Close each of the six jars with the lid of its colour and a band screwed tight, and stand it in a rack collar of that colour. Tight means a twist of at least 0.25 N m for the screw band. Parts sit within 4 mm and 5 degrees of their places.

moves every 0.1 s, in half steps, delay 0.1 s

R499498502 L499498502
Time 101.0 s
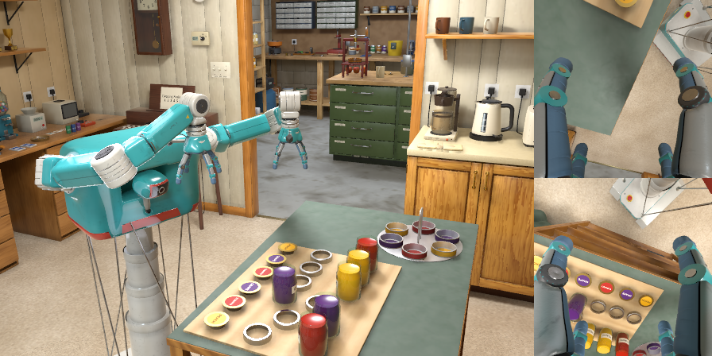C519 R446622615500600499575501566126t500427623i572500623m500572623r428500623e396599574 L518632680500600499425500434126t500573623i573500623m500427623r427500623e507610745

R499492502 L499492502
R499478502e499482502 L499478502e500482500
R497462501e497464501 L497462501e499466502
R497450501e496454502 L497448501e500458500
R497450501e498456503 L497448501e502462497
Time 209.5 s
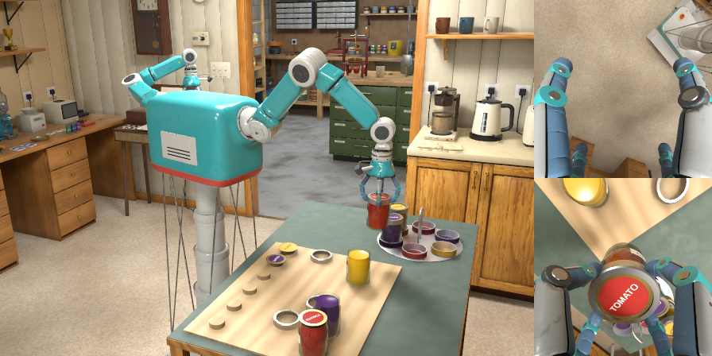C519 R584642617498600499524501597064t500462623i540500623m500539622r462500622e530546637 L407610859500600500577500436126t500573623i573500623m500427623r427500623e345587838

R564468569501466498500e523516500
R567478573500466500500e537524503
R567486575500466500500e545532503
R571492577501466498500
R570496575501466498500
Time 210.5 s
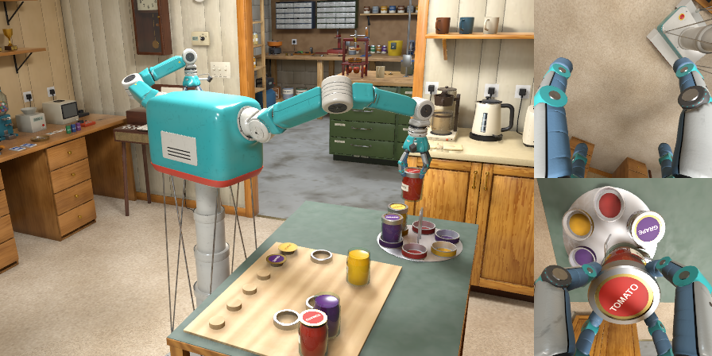C519 R621637657498600499459500591064t500462623i540500623m500539622r462500622e553570638 L408610859500600500577500436126t500573623i573500623m500427623r427500623e345587838

R568512571501466498500
R551514559501470498500
R532514541501474498500
R515506518499484497500
R505500503
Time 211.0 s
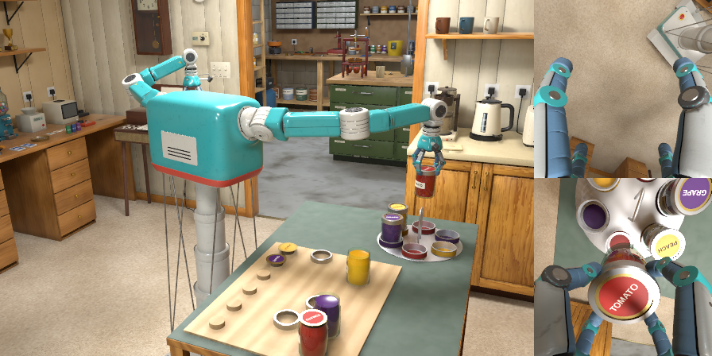C519 R637642674498600500435499576064t500462623i540500623m500540622r462500622e568593653 L408610859500600500577500436126t500573623i573500623m500427623r427500623e345587838

hold
R498494499
hold
hold
hold
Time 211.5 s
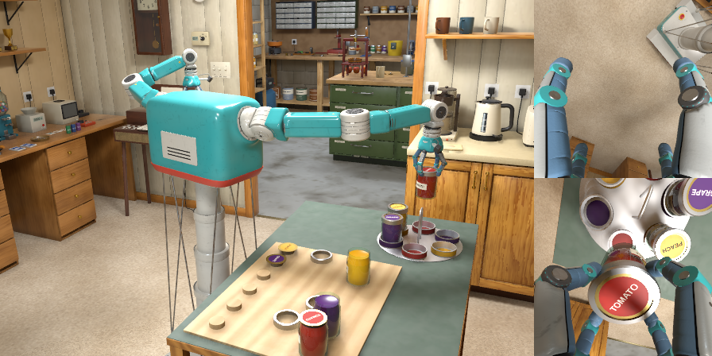C519 R638643674499600499433500574064t500462623i540500623m500539622r462500622e569594654 L408610859500600500577500436126t500573623i573500623m500427623r427500623e345587838

R498492496
hold
hold
R497514501
R496540502
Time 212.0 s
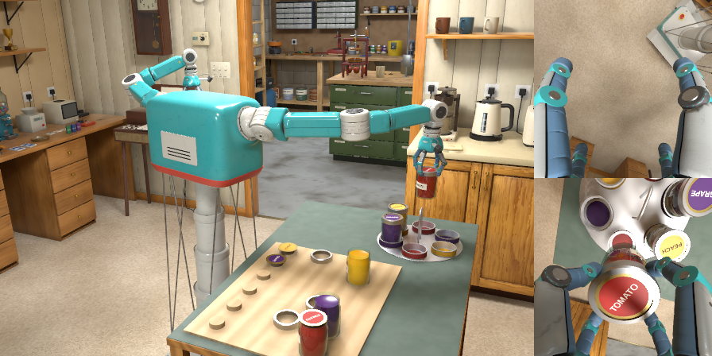C519 R637643674499600499433500574064t500462623i540500623m500539622r462500622e569594654 L408610859500600500577500436126t500573623i573500623m500427623r427500623e345587838

R497566501
R499584502498500499500
R500586500
R498578499
R498562499
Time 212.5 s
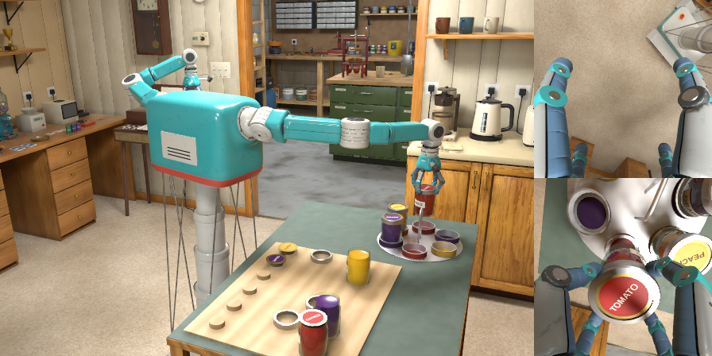C519 R637664674499600498433501574064t500462623i540500623m500539622r462500622e569604654 L408610859500600500577500436126t500573623i573500623m500427623r427500623e345587838

R498548499
R498534499
R498520499
R498506499
hold
